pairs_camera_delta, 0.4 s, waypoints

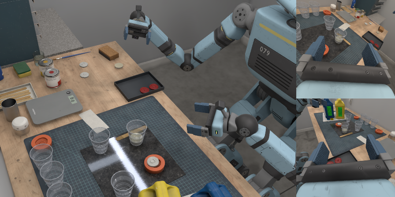R -50 -281 1472, 2 70 -71, -96 -18 -20, 94. L 161 68 1114, -92 -12 36, 35 -68 64, 94. Camera 987, 3 -76 -65

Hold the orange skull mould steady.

R: position x=+0 y=+0 z=+0 | L: position x=-102 y=+109 z=+32 rotation rx=-7.7 ry=-1.4 rz=-8.6
